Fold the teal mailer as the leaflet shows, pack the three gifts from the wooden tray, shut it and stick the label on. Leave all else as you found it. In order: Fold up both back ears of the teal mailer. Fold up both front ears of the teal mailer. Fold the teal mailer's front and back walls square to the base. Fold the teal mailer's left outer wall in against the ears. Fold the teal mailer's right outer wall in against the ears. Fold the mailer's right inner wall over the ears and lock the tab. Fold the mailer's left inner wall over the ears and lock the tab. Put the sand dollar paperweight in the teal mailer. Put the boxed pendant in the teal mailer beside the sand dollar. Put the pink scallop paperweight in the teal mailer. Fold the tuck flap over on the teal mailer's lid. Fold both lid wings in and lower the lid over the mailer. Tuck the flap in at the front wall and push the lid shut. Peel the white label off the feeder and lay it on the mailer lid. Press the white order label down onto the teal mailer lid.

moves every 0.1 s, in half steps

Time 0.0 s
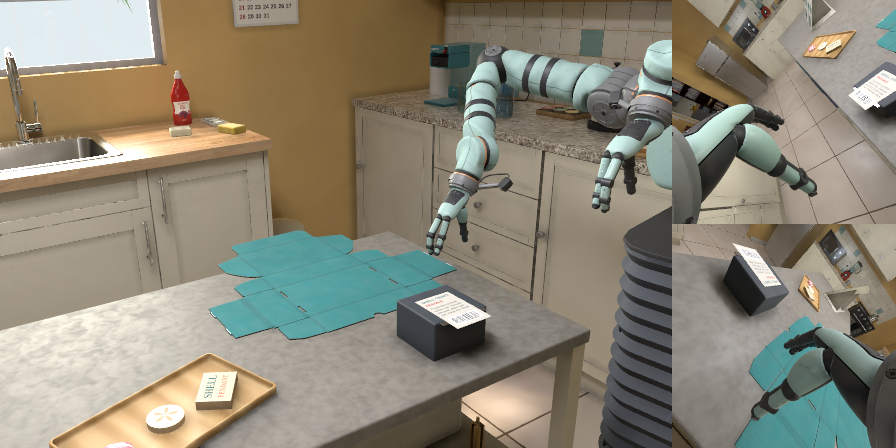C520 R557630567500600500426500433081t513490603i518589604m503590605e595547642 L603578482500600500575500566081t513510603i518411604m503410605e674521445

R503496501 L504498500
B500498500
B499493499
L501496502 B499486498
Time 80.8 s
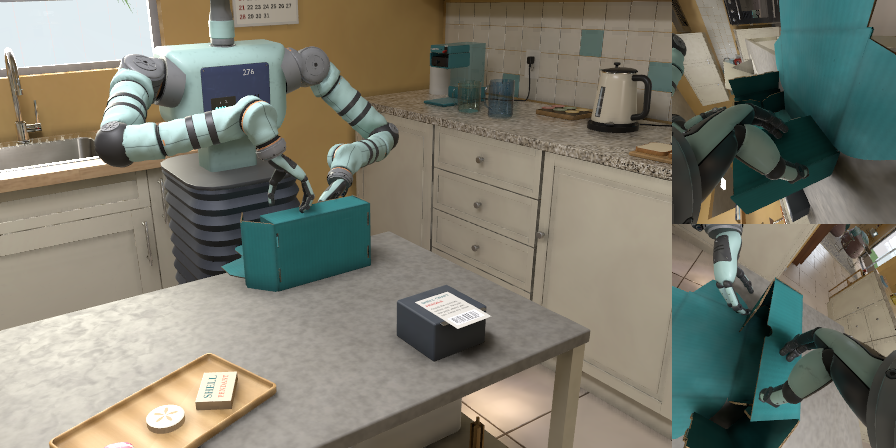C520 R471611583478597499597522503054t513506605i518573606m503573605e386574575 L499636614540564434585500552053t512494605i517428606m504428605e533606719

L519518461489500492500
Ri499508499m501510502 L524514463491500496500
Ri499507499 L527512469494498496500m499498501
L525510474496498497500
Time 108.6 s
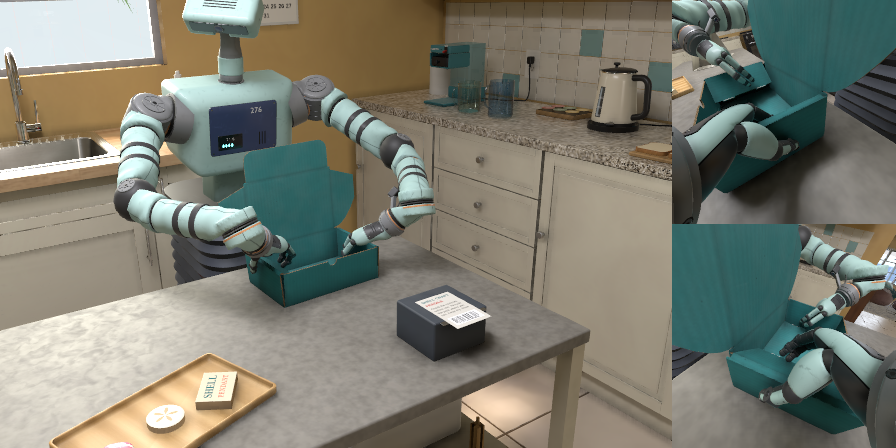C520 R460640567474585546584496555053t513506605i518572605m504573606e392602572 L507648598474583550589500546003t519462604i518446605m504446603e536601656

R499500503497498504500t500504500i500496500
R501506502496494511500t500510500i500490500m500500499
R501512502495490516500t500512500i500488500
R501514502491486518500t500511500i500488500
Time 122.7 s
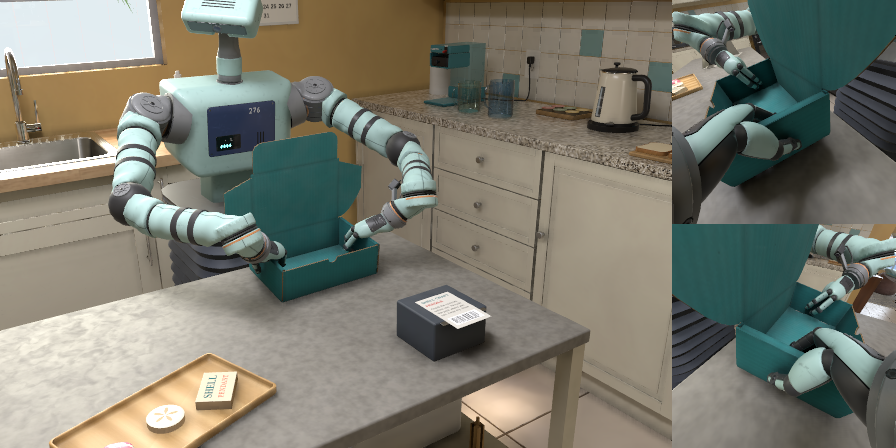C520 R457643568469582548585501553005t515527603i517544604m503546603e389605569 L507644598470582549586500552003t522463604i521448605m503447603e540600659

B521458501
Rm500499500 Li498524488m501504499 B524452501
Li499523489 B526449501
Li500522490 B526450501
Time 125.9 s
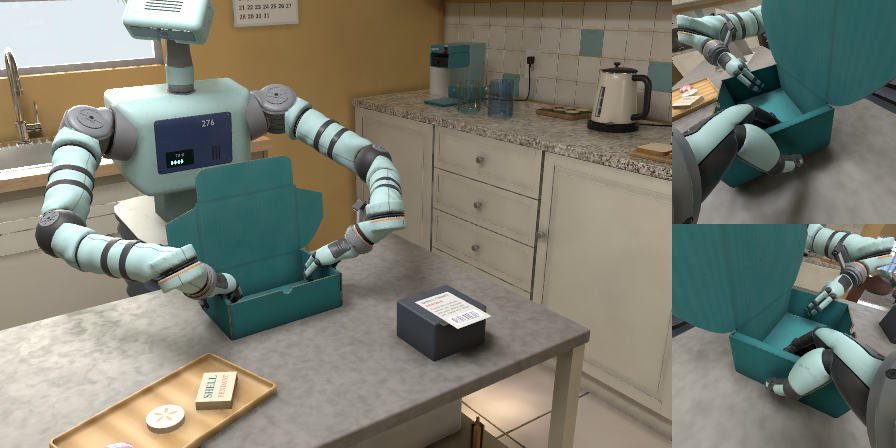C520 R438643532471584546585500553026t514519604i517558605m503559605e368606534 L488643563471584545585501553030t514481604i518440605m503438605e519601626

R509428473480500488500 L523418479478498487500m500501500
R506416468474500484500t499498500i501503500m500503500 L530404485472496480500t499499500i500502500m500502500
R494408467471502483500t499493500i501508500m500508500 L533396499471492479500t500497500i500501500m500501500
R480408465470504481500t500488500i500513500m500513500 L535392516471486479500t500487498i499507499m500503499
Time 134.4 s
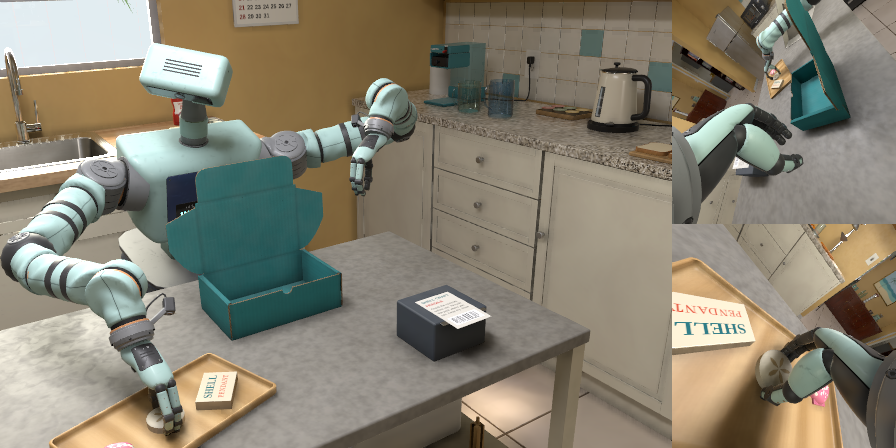C520 R432650453500600500560500420050t513509605i518571605m503570605e359611517 L512603583500600500547500588026t513480604i518442605m503442605e538585669

hold
hold
R497480504
R497458504500498500500
R496434509499492498500
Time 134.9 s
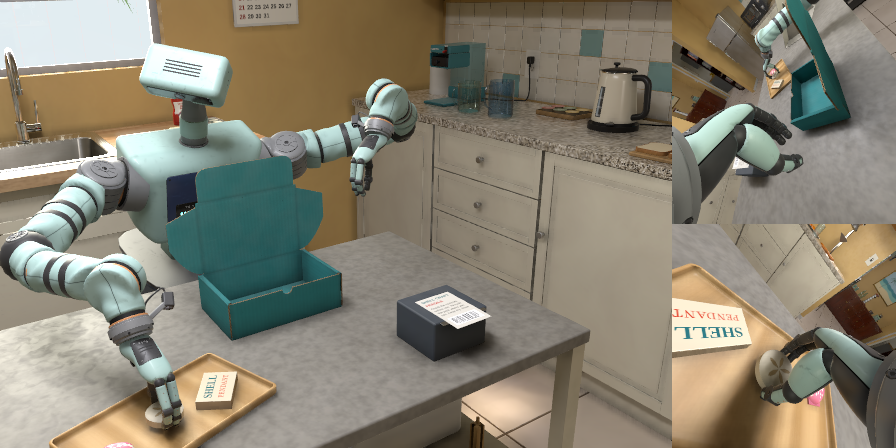C520 R432646453500600500560500420050t513509605i518571605m503570605e359609517 L512603582500600500547500588026t513480604i518442605m503442605e538585669

R493418517499486498500
R489412530500476500500
R484412544500466500500
R481424559500454500500
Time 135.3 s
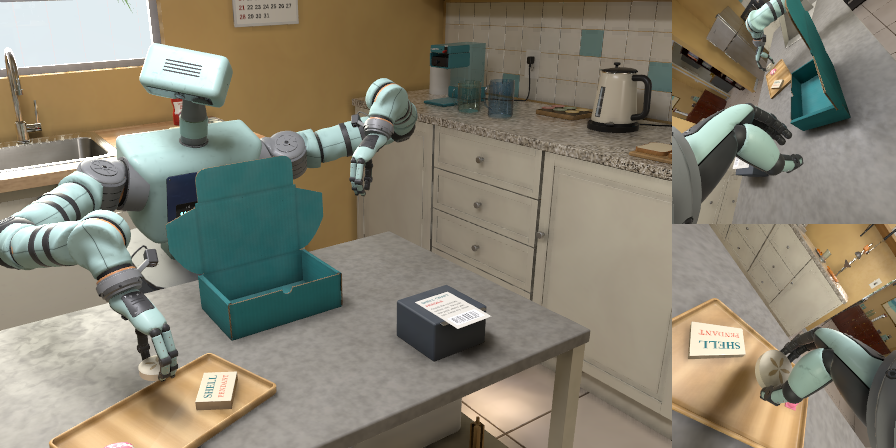C520 R430628459501600499573499432050t513509605i518571605m503570605e354602517 L512603582500600500547500588026t513480604i518442605m503442605e538585669

R476440573501442502500
R471456584503432501500
R468468592503426501500
R466478596502422499500
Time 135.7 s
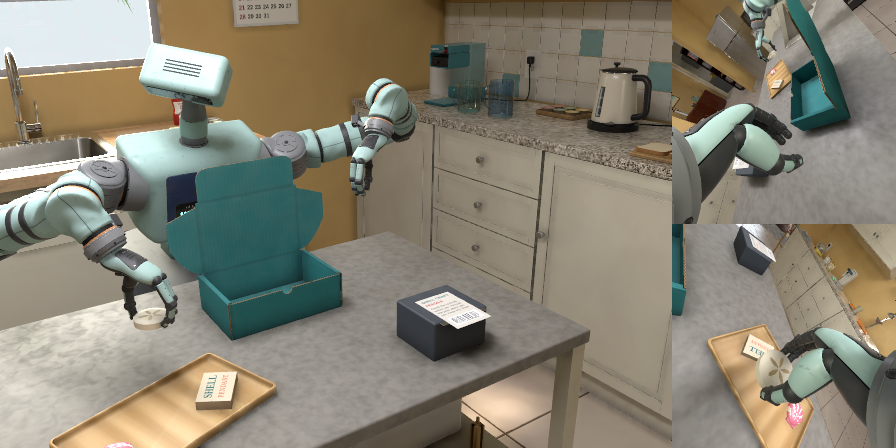C520 R424619477500600499597500475050t513509605i518571605m503570605e344600519 L512603582500600500547500588026t513480604i518442605m503442605e538585669

R467484595503422501500
R469490594503422501500
R473496592503424501500
R487500590503430501500
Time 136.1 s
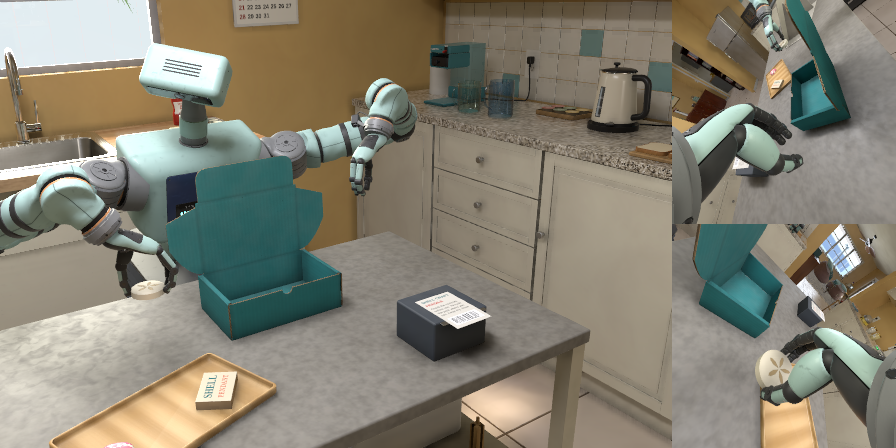C520 R418617497501600498595500532050t512509605i518571605m503570605e337601521 L512603582500600500547500588026t513480604i518442605m503442605e538585669

R506502587503436501500
R532504585503446501500
R555506582503456501500
R576508578503462501500
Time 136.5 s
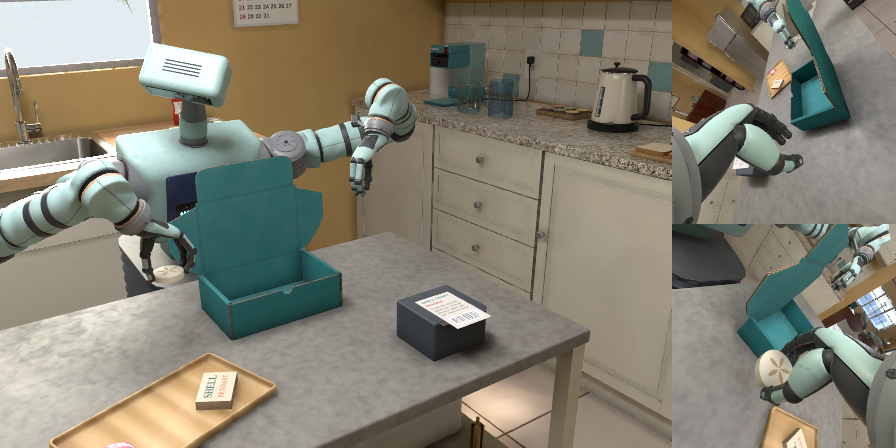C520 R424618515501600499574500568050t512509605i518571605m503570605e345603519 L512603582500600500547500588026t513480604i518442605m503442605e538585669

R589510574501468502500
R591514573500472500500
R584516574502476499500
R569520575501480497500
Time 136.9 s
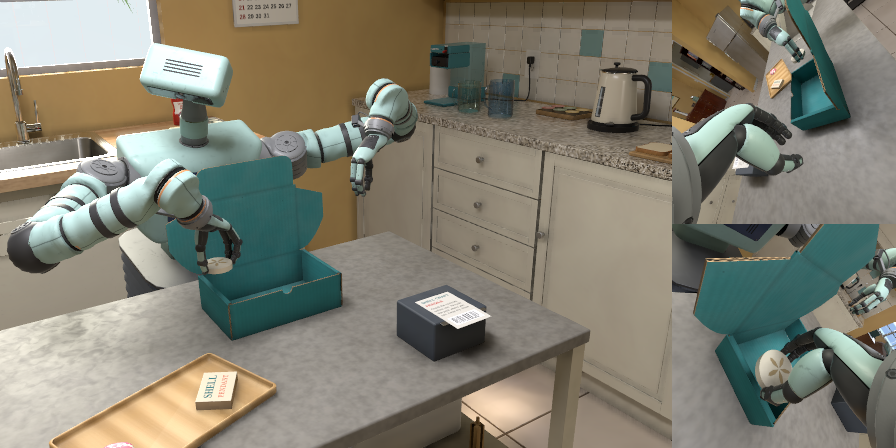C520 R443622531499600499557501582049t512509605i518571605m503570605e366606516 L512603582500600500547500588026t513480604i518442605m503442605e538585669

R550526573501484497500
R526530565501490497500
R510530555
R501516533500498500500
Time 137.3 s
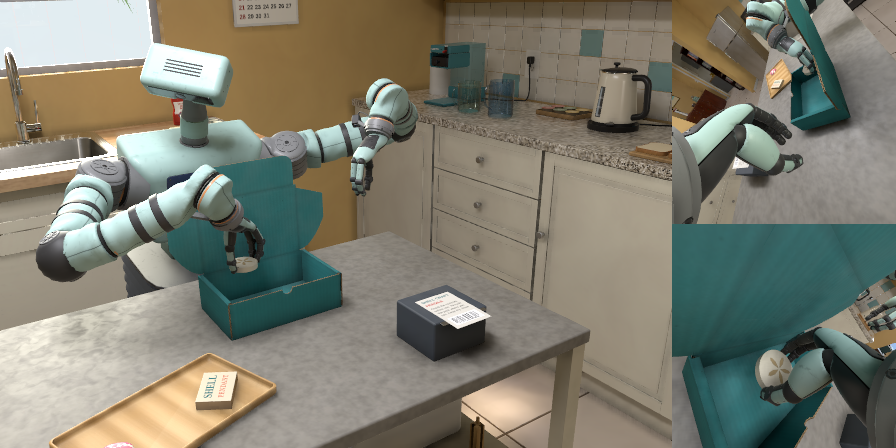C520 R451629546500600499550500587049t512509605i518571605m503570605e375611517 L512603583500600500547500588026t513480604i518442605m503442605e538585669

R498504510
hold
hold
hold
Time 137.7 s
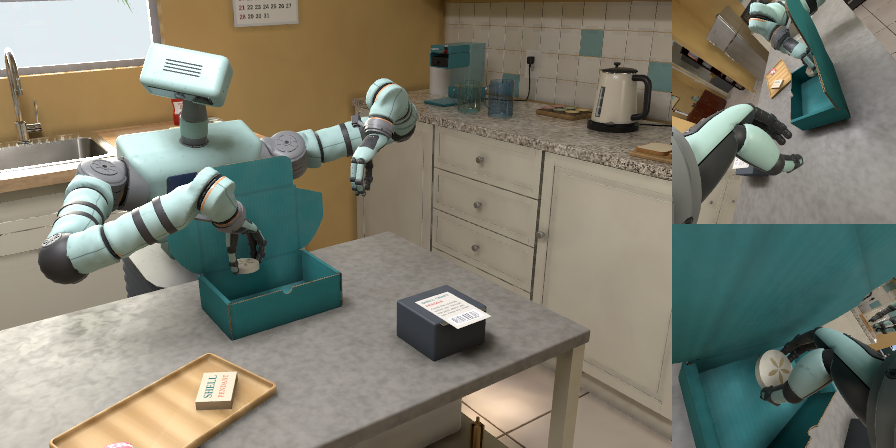C520 R451630547500600499549501587049t512509605i518571605m503570605e375612517 L512603582500600500547500588026t513480604i518442605m503442605e538585669

hold
hold
R497498499
hold
R497496499
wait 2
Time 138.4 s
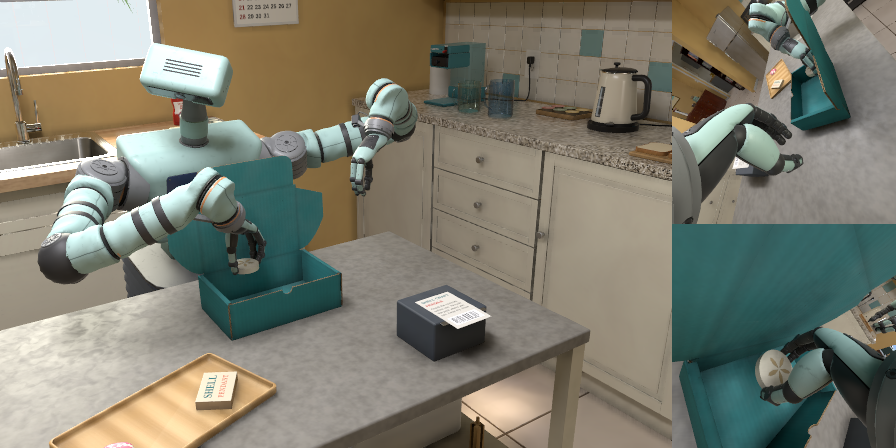C520 R451630546500600499549501587049t512509605i518571605m503570605e375612517 L512603582500600500547500588026t513480604i518442605m503442605e538585669

R496518500
R496538500
R496550500
R496554500
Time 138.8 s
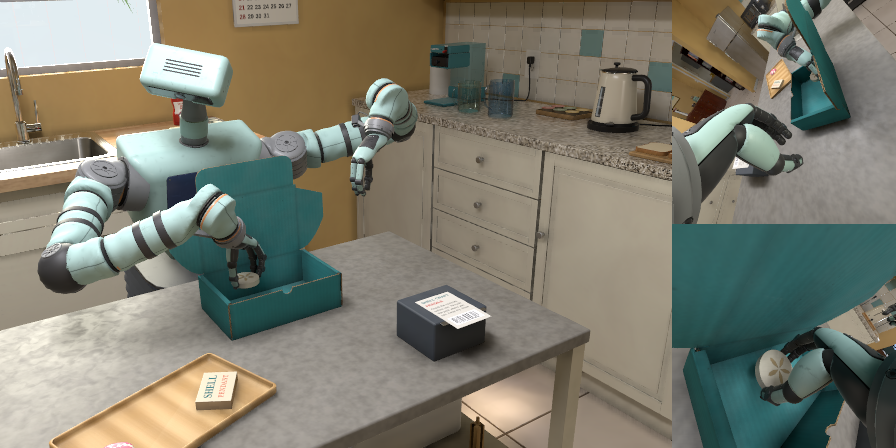C520 R451639546500600499549501587049t512509605i518571605m503570605e374617518 L512603582500600500547500588026t513480604i518442605m503442605e538585669

R496550502
R496544502
R498536501
R498526501
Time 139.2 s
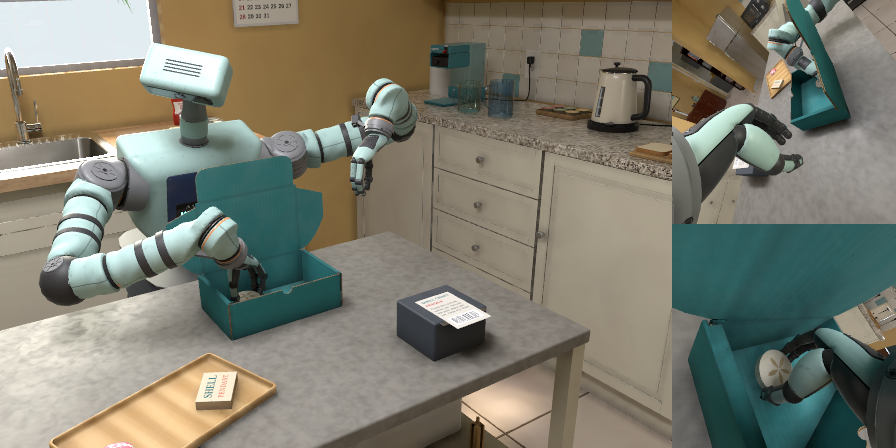C520 R451649546500600499549501587049t512509605i518571605m503570605e372624520 L512603583500600500547500588026t513480604i518442605m503442605e538585669

R498518501
R498512501
hold
Rt501513499i500492500m500496500
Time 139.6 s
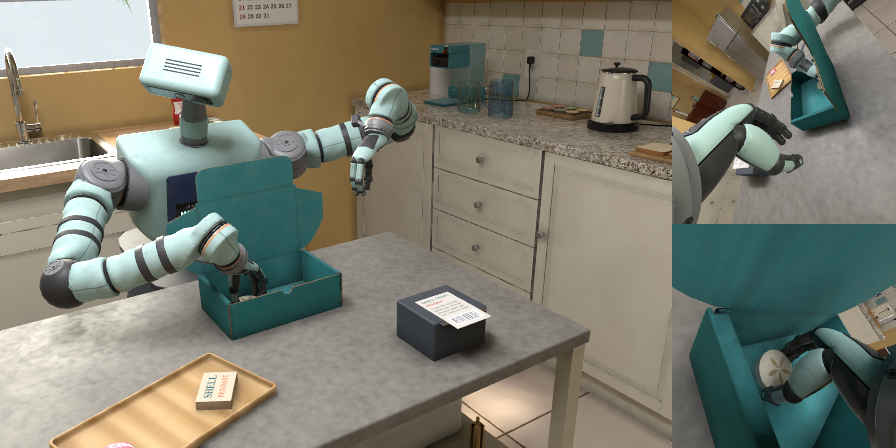C520 R451651546500600500549500587050t512508605i518571605m503570605e372626521 L512603583500600500547500588026t513480604i518442605m503442605e538585669

R498502501t500504500i500497500m500499500
Rt500499500i500501500m500501500
Rt500499500i500502500m500502500
Rt500499500i500503500m500503500
Rt500499500i500504500m500503500
Rt500495500i500508500m500507500
Rt500494500i500509500m500508500
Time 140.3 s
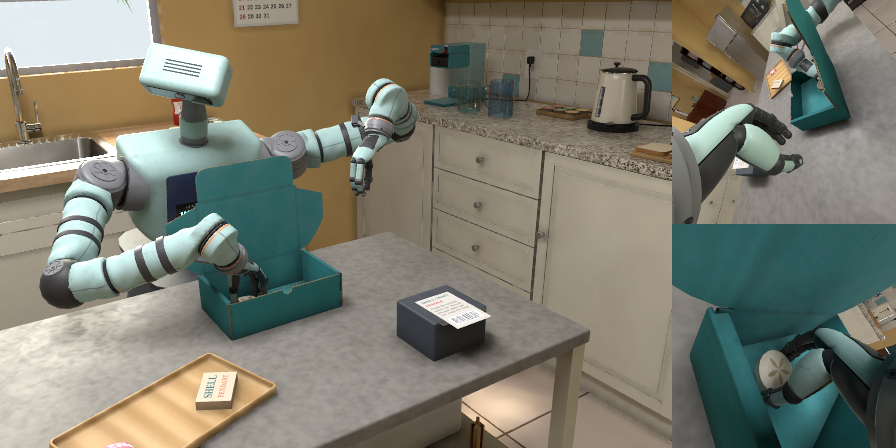C520 R451651546500600500549500587058t512503605i518573605m503575605e372626521 L512603582500600500547500588026t513480604i518442605m503442605e538585669

Ri500509500m500507501
Rt500498500i500508500m500505501
Rt501500500i500505499
Ri500499500m500503501
Rt500503500m500500501
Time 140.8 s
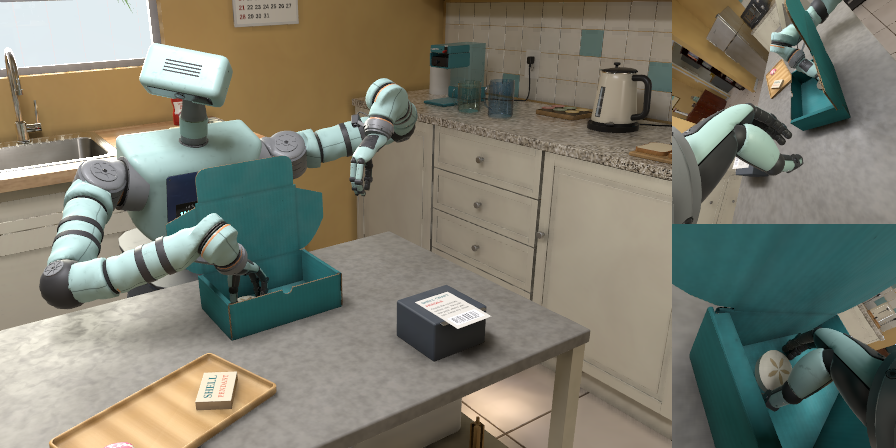C520 R451651546500600500549500587066t513500605i518581605m503577605e372626521 L512603583500600500547500588026t513480604i518442605m503442605e538585669

Rt500510500i500494501m500497500
Rt500514500i500491501m500496500
R498498501t500498500i500498500m500501501
R497482499t500495500
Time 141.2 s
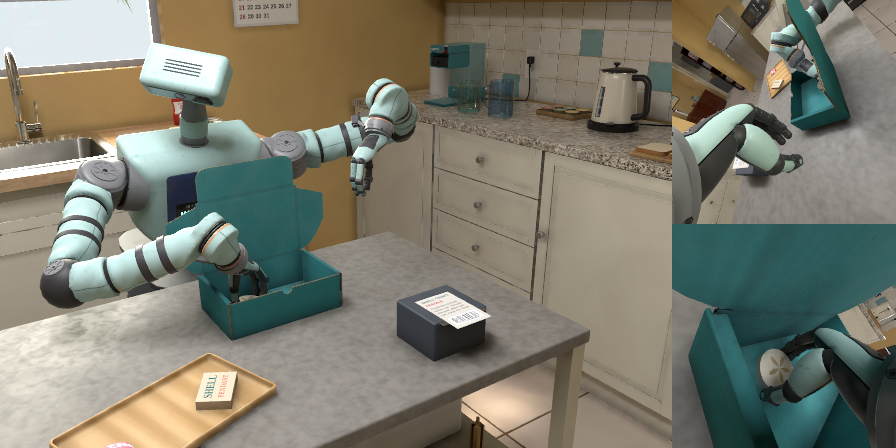C520 R451650546500600500549500587057t513506605i518576606m503576605e372626521 L512603583500600500547500588026t513480604i518442605m503442605e538585669

R497458499t500491499m500504500
R498434496t500496500m500501500
R497420490t500497500i500502500m500502500
R495416476i500502500
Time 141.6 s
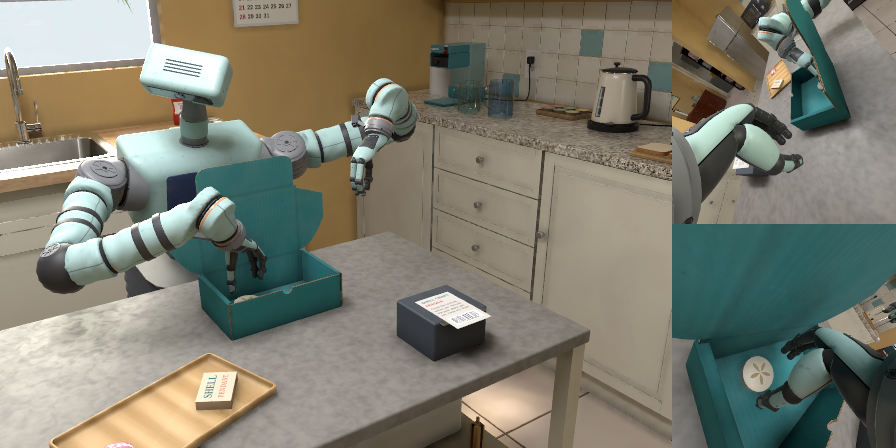C520 R451636544500600499549501587066t513499605i518578606m503579606e373617518 L512603583500600500547500588026t513480604i518442605m503442605e538585669

R489418461502502499500e502450490
R476430447500504500500e485460492
R459446436500506500500
R437462433500510500500
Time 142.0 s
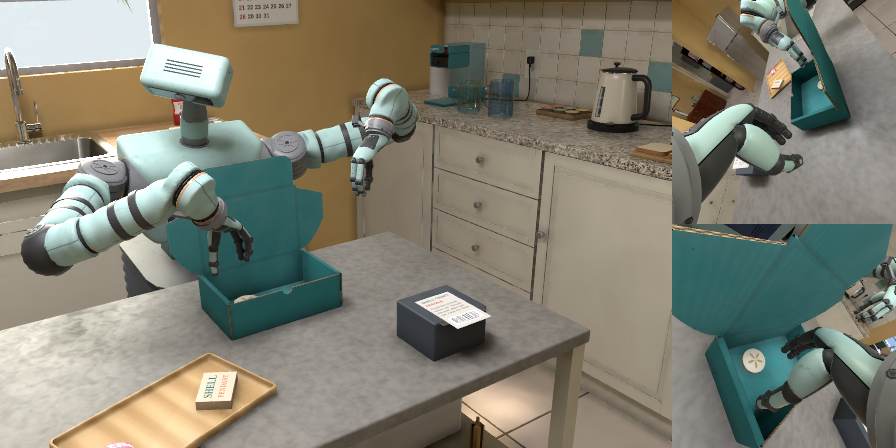C520 R444622531500600500553500585068t513499605i518579606m503579606e369607516 L512603582500600500547500588026t513480604i518442605m503442605e538586669

R419474433500512500500
R410482433500512500500
R408486434500514500500
R421486432498518501500
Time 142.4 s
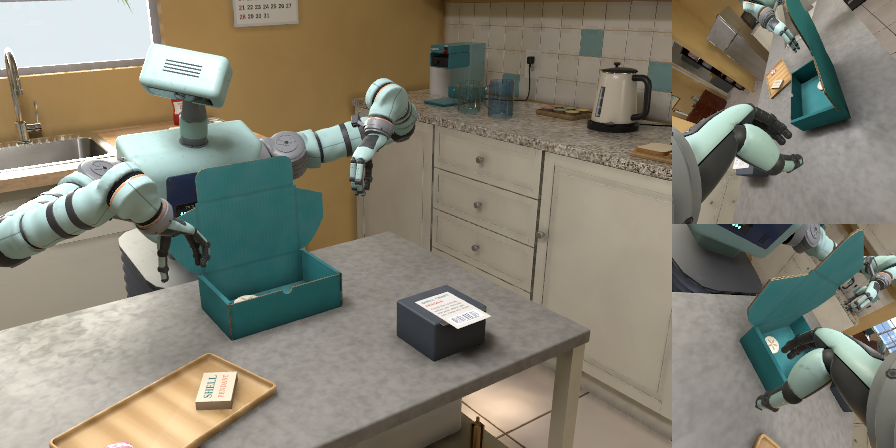C520 R425619516502600500561499579068t513499605i518579606m503579606e351603517 L512603582500600500547500588026t513480604i518442605m503442605e538585669

R440488430499522503500
R470492428501528502500
R500494424500534500500
R534498420498542501500
